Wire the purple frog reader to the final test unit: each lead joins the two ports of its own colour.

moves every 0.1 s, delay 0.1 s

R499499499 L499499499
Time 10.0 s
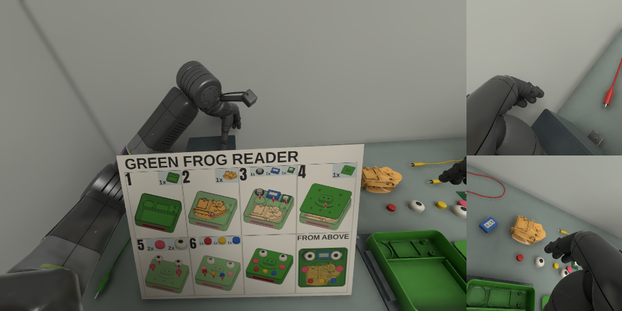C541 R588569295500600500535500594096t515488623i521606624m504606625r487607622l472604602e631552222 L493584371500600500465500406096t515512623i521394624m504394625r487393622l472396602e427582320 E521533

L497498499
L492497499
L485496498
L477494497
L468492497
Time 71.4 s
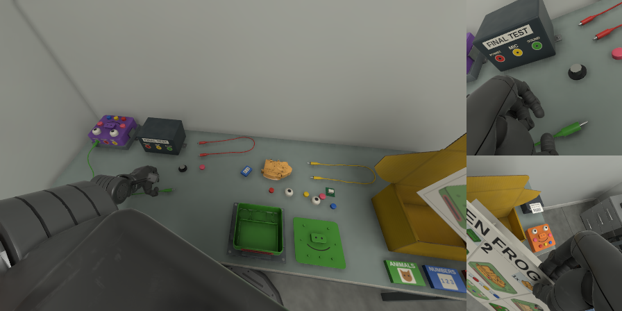C552 R629523254480597489585522548000t515541624i521553625m503551624r487550622l473551608e622517185 L431654337521598504518500402011t518472606i518434608m506457574r490460566l479460559e414615235 E530552

Rm502490494r500497499
hold
hold
Rm502491495r501500500 L501503502500501500500
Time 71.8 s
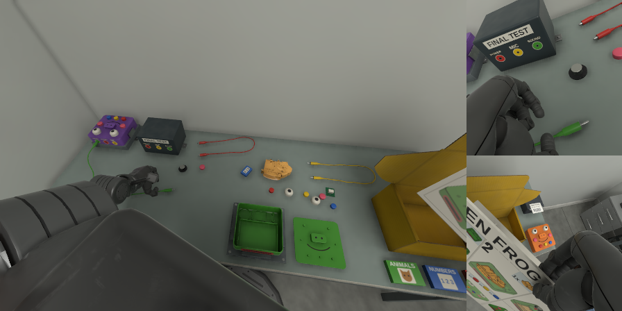C552 R629523254480597489585522548000t515541624i521553625m503551624r486549622l473551608e622517185 L431654337521598504518500402011t518472606i518434608m506457574r490460566l479460559e414615235 E530552

L503507502e495498502
L507513503500502501500e491496503
Rr500497499 L509520503500503501500e493497503
L510523503
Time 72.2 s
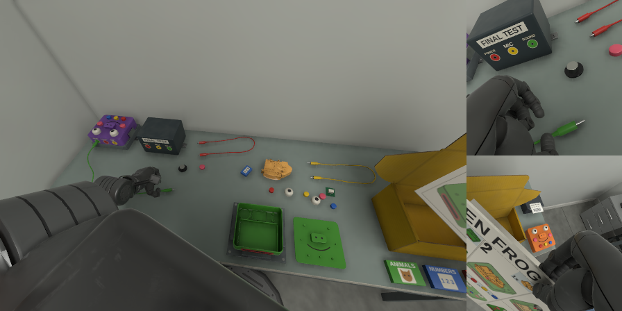C552 R629523254480597489585523548000t515541624i521553625m504552624r487551623l473551608e622517185 L433658338520598503516500401011t518472606i518434608m506457574r490460566l479460559e412614235 E530552

L508524502499502500500
Rr500499500 L506519502
L503513501
L501507501
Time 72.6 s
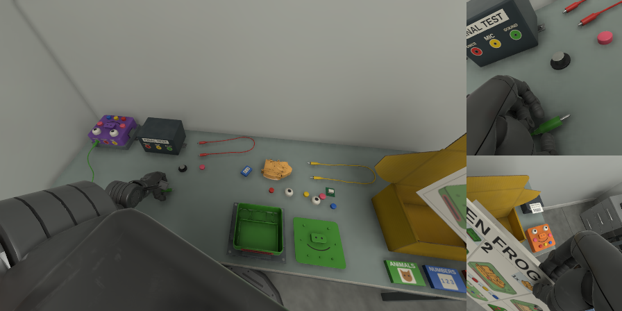C552 R629523254480597489585522548000t515541624i521553625m504552624r486550623l473551608e622517185 L435666338520598502514499401011t518472606i518434608m506457574r490460566l479460559e413615236 E530552

Rr500500499
hold
Lt500497500i500503500
Rr501496499 Lt500495500i500505500
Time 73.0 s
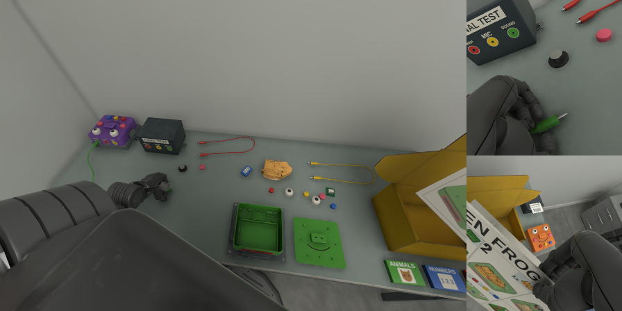C552 R629523254480597489585522548000t515541624i521553625m504552624r486551622l473551608e622517185 L436667338520598503514500401011t518472606i518434608m506457574r490460566l479460559e414616237 E530552

Li500505500
Li501505500
Rr501499500 Li501505500
Lt500498500i501505500
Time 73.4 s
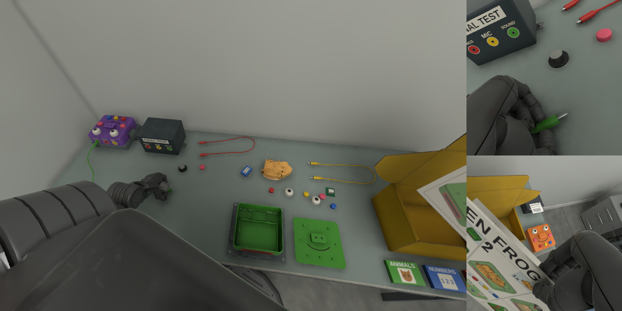C552 R629523254480597489585522548000t515541624i521553625m504551624r487550623l473551608e622517185 L435667338520598502514500401004t518467606i518440608m506457574r490460566l479460559e414616236 E530552

Lt500498500i500502500
Lt500500499i500501499
Lt500497498i500504498m500500497r500500497l500500498
Rr500498498 Lt501494497i501507496
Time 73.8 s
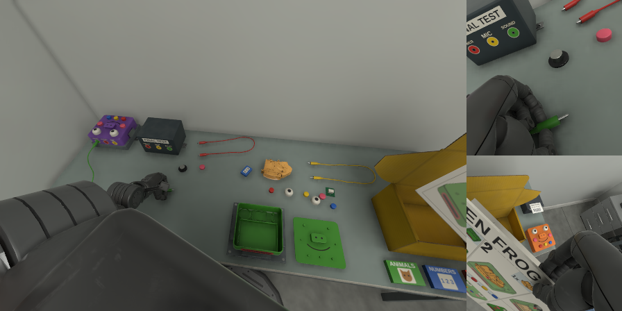C552 R629523254480597489585523548000t515541624i521553625m504552624r487550623l473551608e622517185 L435667338520598502514500401002t518467606i519443608m506457574r490460566l479460559e414616236 E530552

L500501501i501506497m500500497r500500497l501500497
Lt501493497i501507497m500500497r500500497
Rm501491495r501496498 Lm500500497r500500497l501499498
Lm500500497r500500497l500500498
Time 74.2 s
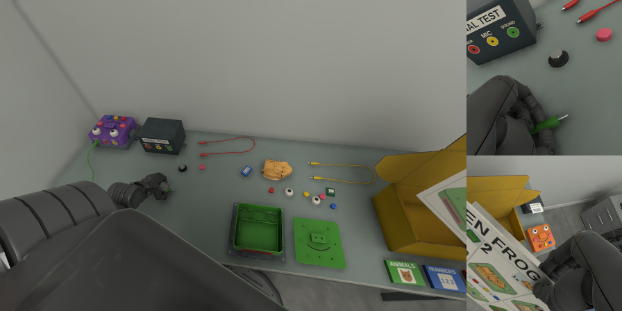C552 R629523254480597489585522548000t515541624i521553625m504552624r487550622l473551608e622517185 L436667338520598502514500401000t518465605i519444607m506457570r490460562l479460556e414616236 E530552

Lm500500497r500500497l500500498
hold
Lm500500497r500499498l500499498
hold
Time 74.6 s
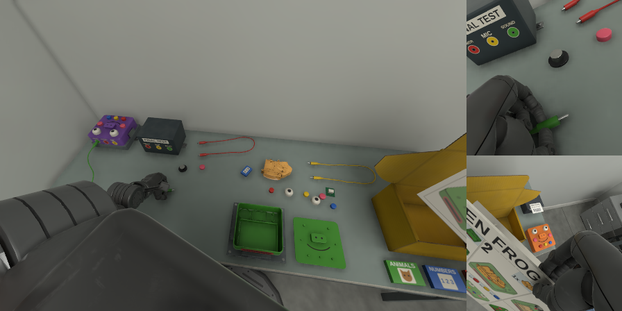C552 R629523254480597489585522548000t515541624i521553625m504551624r487550622l473551608e622517185 L436667338520598502514500401000t518465605i519444607m506457566r490460559l479460553e414616236 E530552

L500499501t501489495i502511494m500499498l500499498
L500496501t501487494i502512493m500499498r499499499
L499491502500498500500i502513493l500499499
L499486503501496499500t502486493m500499499r500499499e499499500
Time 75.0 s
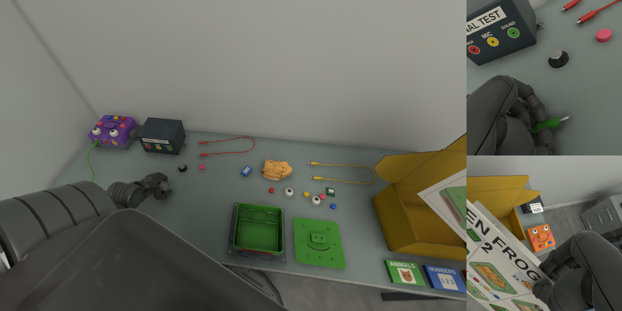C552 R629523254480597489585522548000t515541624i521553625m504551624r487550622l473551608e622517185 L436666338520598502514500401000t517465606i521445607m506456563r490459557l478459551e414616236 E530552

L499480505501490499500t502489494i499511494r500499499e498500501
L499476507501485498500t502493496i498507496r500499499e502503503
L499473511501478497500t502494497i498506497r500499499e506507508
L498473514501472496500e509510514
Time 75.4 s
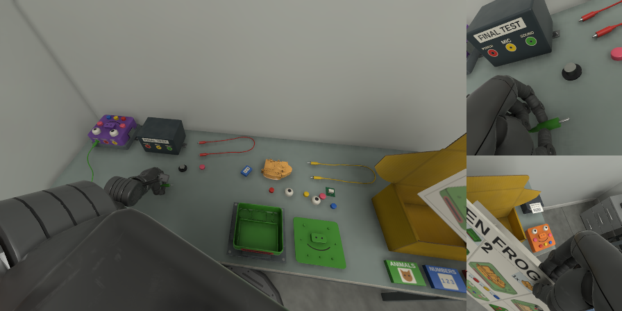C552 R629523254480597489585523548000t515541624i521553625m504551624r487550622l473551608e622517185 L435660340521598506525500403000t516465606i520445608m506455563r490458556l478458551e414616237 E530552

L498477518501467496500t502493497e511514521
L497481521502466497500t502491496i502508495e517518528
L497487524502465497500t502490495i502509494e518519534
L497492526503465497500t502488494i502511493e523520538
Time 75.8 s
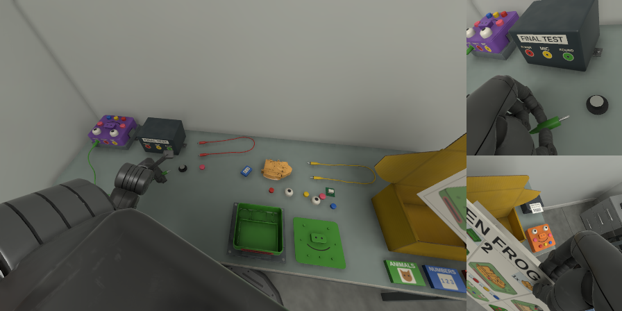C552 R629523254480597489585522548000t515541624i521553625m504551624r487550622l473551608e622517185 L434650347521596518566500424001t518465606i519444608m506455563r490457556l478458551e418621244 E530552

L497499528503465497500t502487493i502512493e522517541
L497505528503466498500e529516541
L497508526503469499500t503488494i499511493e525511538
L498509522503473499500t502490495i500510494e519507534
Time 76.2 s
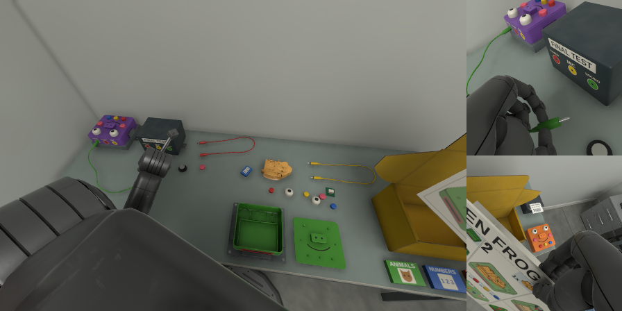C552 R629523254480597489585522548000t515541624i521553625m504551624r487550622l473551608e622518185 L433650358513594530592500462000t517465606i520445608m506455563r490457556l478458551e427628259 E530552

L498508517503479499500t502491496i501508496e513504526
L499506512502486500500t501494497i501505497
L499504506501492500500
hold
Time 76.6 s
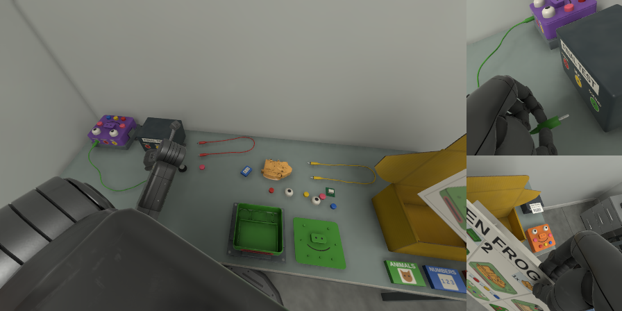C552 R629523254480597489585523548000t515541624i521553625m504551624r487550622l473551608e622517185 L432652364505593536599500487001t518465606i519444608m506455563r490457556l478458551e434630269 E530552

Li501506497
hold
L500500501
L500500502499500500500
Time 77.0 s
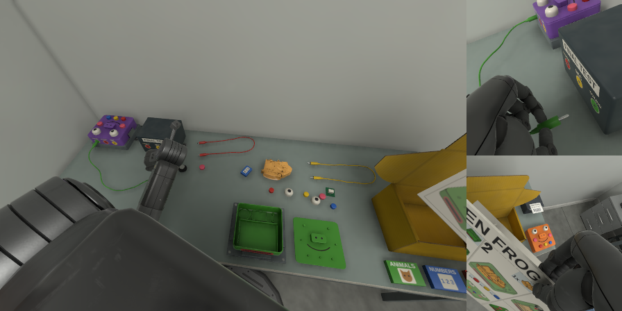C552 R629523254480597489585523548000t515541624i521553625m504551624r487550622l473551608e621517185 L432653364504593536599500488001t518465606i519444608m506455563r490457556l478458551e435630270 E530552

L499502504497500500500
L498504507495500500500
L497508512492499501500
L497509516490499501500
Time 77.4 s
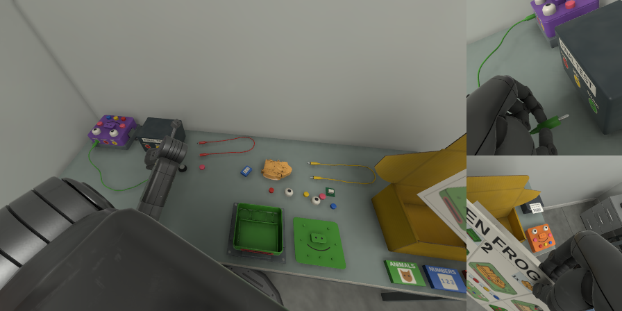C552 R629523254480597489585523548000t515541624i521553625m504551624r487550622l473551608e621517185 L431653365504594533599500488001t518465606i519444608m506455563r490457556l478458551e435630272 E530552

L497509518490499502500
L497507516492499501500
L499504512495500501500
L499501508498500500500
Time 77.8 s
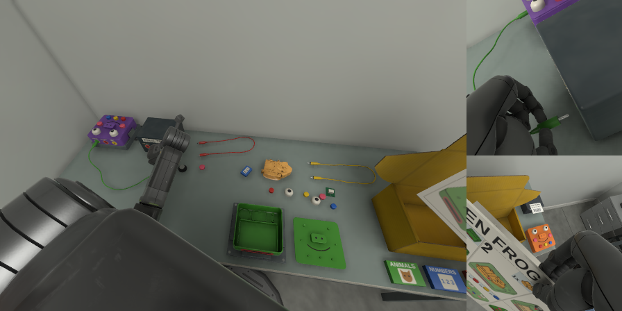C552 R629523254480597489585523548000t515541624i521553625m504551624r487550622l473551608e621517185 L430657371502598520599500490001t518465606i519444608m506455563r490457556l478458551e437629282 E530552

hold
hold
hold
L500500500
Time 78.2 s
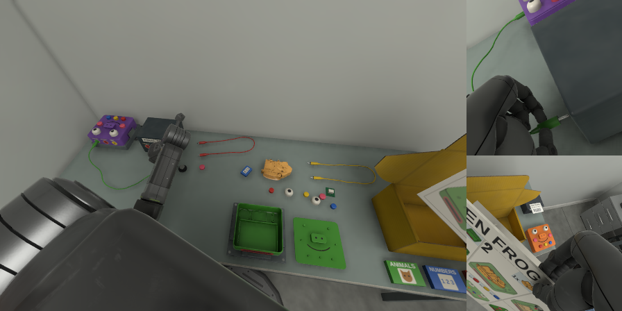C552 R629523254480597489585523548000t515541624i521553625m504551624r487550622l473551608e621517185 L430657372502598520599500490001t518465606i519444608m506455563r490457556l478458551e437629285 E530552

hold
hold
L500500500
hold
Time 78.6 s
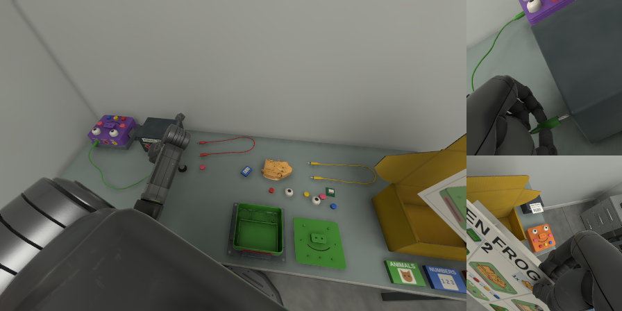C552 R629523254480597489585523548000t515541624i521553625m504551624r487550622l473551608e621517185 L430657372502598520599500490001t518465606i519444608m506455563r490457556l478458551e437629285 E530552

L500500500
hold
hold
L499499500
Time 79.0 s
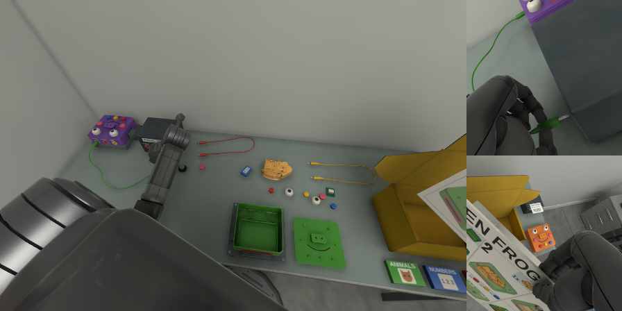C552 R629523254480597489585523548000t515541624i521553625m504551624r487550622l473551608e621517185 L431658372502598520599500490001t518465606i519444608m506455563r490457556l478458551e438629285 E530552

Rt501529485i498479489 L499499501
L499499503
L500499506
L500499508
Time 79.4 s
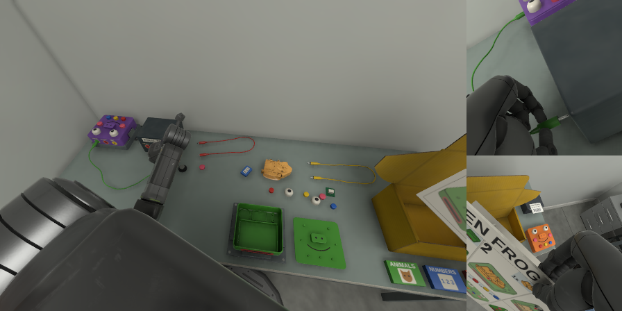C552 R629523254480597489585523548000t515541624i522553625m504551624r487550622l473551608e621517185 L431657372502598520599500490001t518465606i519444608m506455563r490457556l478458551e438629285 E530552

L501499507
L500500505
L500500502
Li502508496
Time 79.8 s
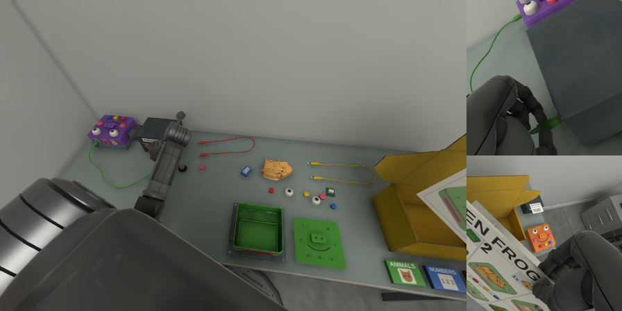C552 R629523254480597489585523548000t516541624i522553625m504551624r487550622l473551608e621517185 L431657374502598520599500490001t518465606i519444608m506455563r490457556l478458551e438628287 E530552

Lt501492497i502509495
Lt501491496i502510494
L500500503t502485492i502515490m500500501r500500501
L501500505t503477486i504521484
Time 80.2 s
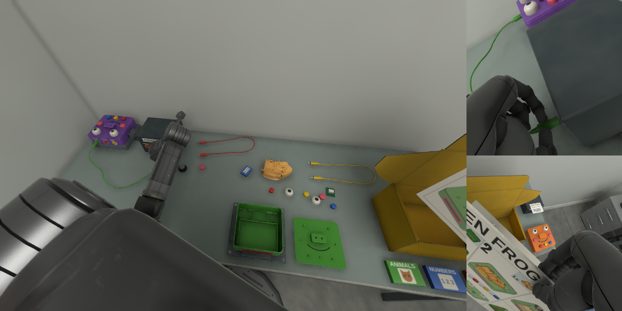C552 R629523254480597489585523548000t516541624i522553625m504551624r487550622l473551608e622517185 L431657375502598520599500490000t518465606i520444608m506455563r490457556l478458551e438628287 E530552

L501500508t504476484i504522482
L502499508i505523482r500500499
L502499508m500500499
L503499508
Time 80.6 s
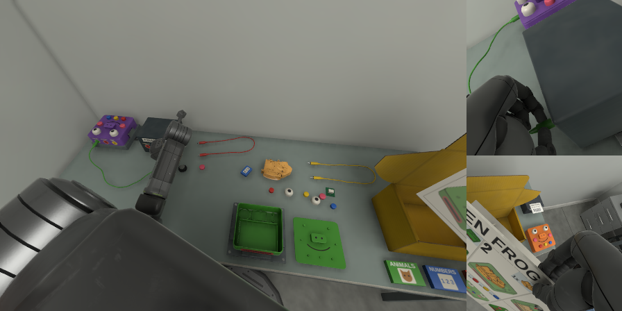C552 R629523254480597489585522548000t516541624i522553625m504551624r487550622l473551608e621517185 L431657376502598519599500490000t517464606i519444608m506455564r490457556l478458551e439628289 E530552

L503499509
L504499510
L504499511
L505499511
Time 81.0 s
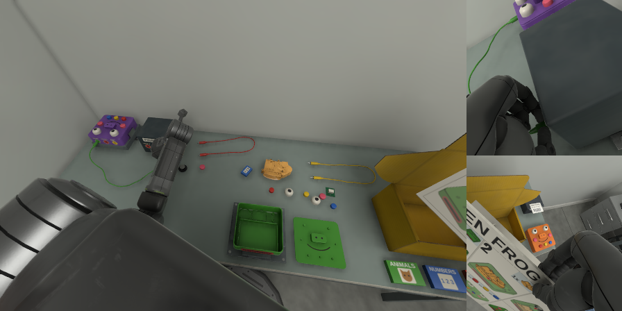C552 R629523254481597489585522548000t516541624i522553625m504551624r487550622l473551608e622517185 L432657378502598519600500490000t517463605i519444608m506455563r490457556l478458551e440628291 E530552

L505498511
hold
L505498510
hold
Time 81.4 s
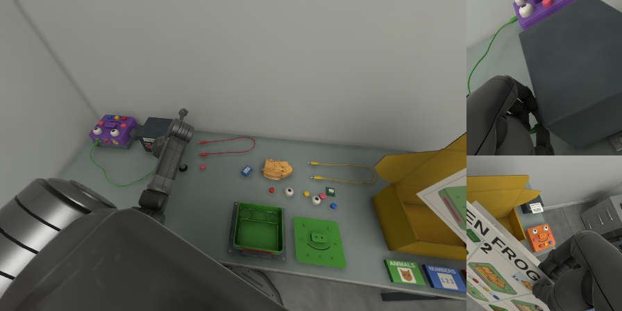C552 R629523254480597489585522548000t516541624i522553625m504551624r487550622l473551608e622517186 L432657379502598519600500491000t515463605i518444608m506455563r490457556l478458551e441627293 E530552

hold
hold
L503499506
L501499503e495499499
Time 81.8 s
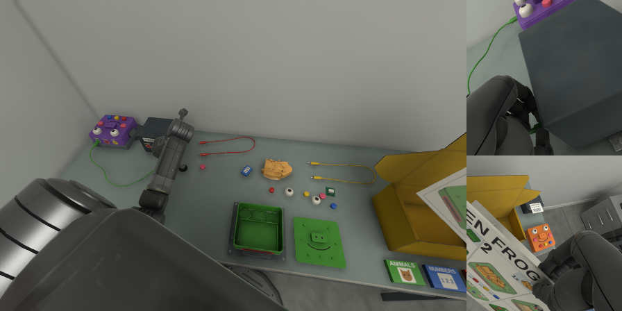C552 R629523254481597489585522548000t516541624i522553625m504551624r487550622l473551608e622517186 L432657379502598519600500491000t515463605i518444608m506455563r490457556l478458551e441627293 E530552

L500499501
L499499499
L499499499
L500499499
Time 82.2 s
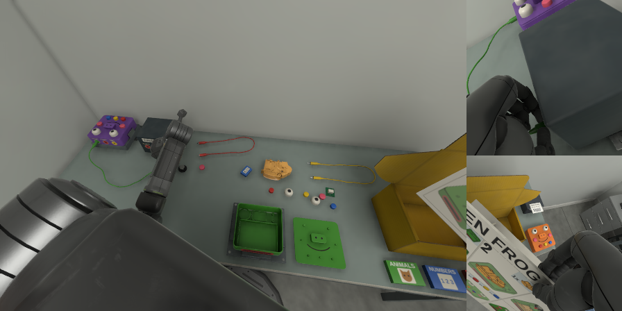C552 R629523254480597489585523548000t516541624i522553625m504551624r487550622l473551608e622517185 L431657377502598520600500490000t516463605i519444608m506455563r490457556l478458551e439628290 E530552

hold
hold
Lt504477484
hold
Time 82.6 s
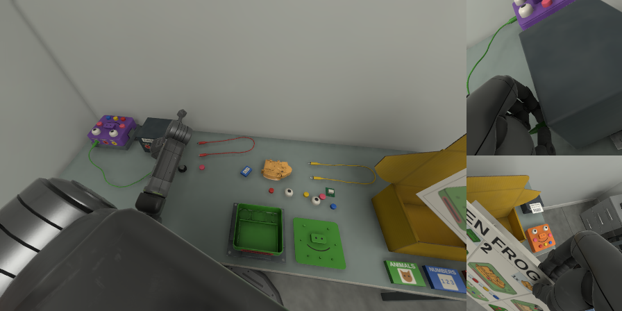C552 R629523254480597489585523548000t516541624i522553625m504551624r487550622l473551608e622518185 L431657377502598520599500490000t517463606i519444608m506455563r490457556l478458551e439628289 E530552

hold
L499500500t502487493i503513492
L499500501t501500500i500501500
Lt500501500i500499500
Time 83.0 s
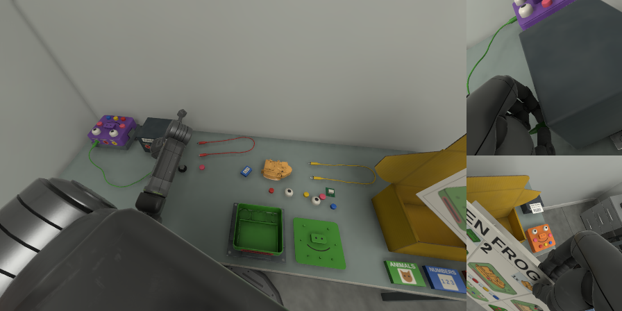C552 R629523254480597489585523548000t516541624i522553625m504551624r487550622l473551608e621517185 L431657377502598520599500490000t516464606i519444608m506455563r490457556l478458551e438628290 E530552

Lt501501500i500499500
Lt500502499i500499499
Lt501503500i500498500
Lt500507501i499493499m500501504r500500503l501502502
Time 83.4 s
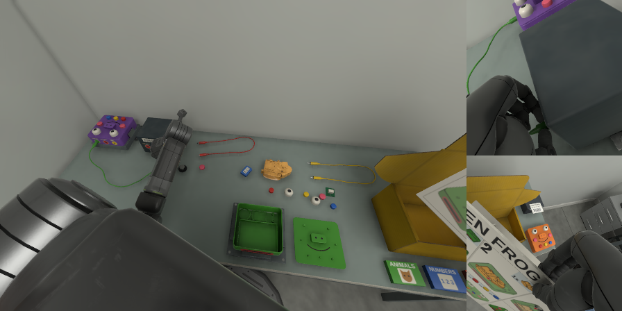C552 R629523254480597489585523548000t516541624i522553625m504551624r487550622l473551608e621517185 L431657377502598520599500490003t516467606i518442608m506455563r490457556l478458551e438628290 E530552

Lt501505500m500502507r500501504l500501503
Lt501501500i500497499m500502507r500502507l500502506
L499499501m500500506l500501504
Lm500500505r499500503
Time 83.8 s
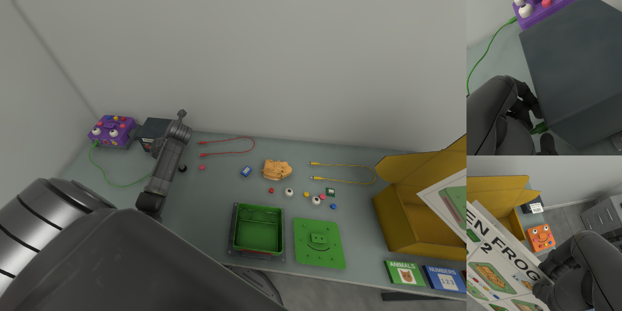C552 R629523254480597489585523548000t516541624i522553625m504551624r487550622l473551608e621517185 L431657377502598520599500490010t517471606i518436607m506457570r490459562l478460556e438628290 E530552

Lr500500502l501500502
Lm500500502r500500502
Ll500500502
Lr500500502
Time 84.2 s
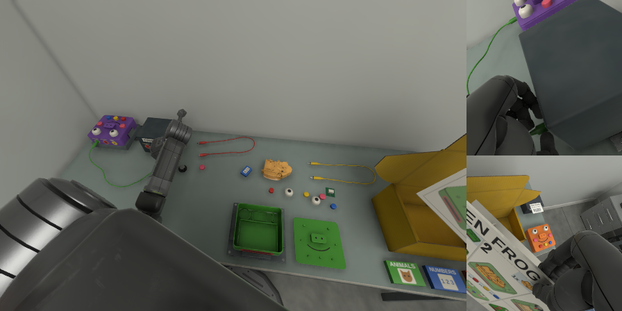C552 R629523254480597489585523548000t516541624i522553625m504551624r487550622l473551608e622517185 L431657377502598520599500490009t518470606i518436607m506457574r490459564l479461558e438628290 E530552

L500498500
L500495499
L500490497500501500500
L501486495500502500500
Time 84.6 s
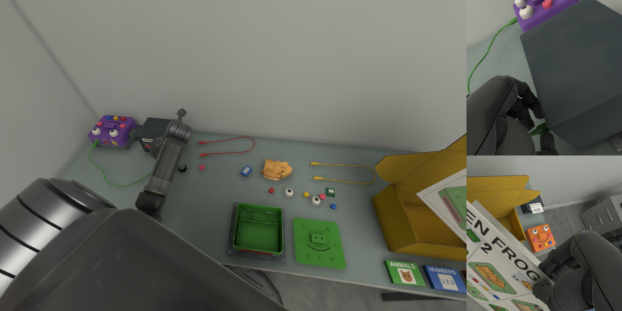C552 R629523254480597489585523548000t516541624i522553625m504551624r487550622l473551608e622517185 L431656377502598520599500490009t518470606i518436607m506457574r490459566l478461559e438627290 E530552

L505483492499506500500t500501500i500499500
L510481488499512500500
L517483485498519501500
L524486483498525501500e482500483
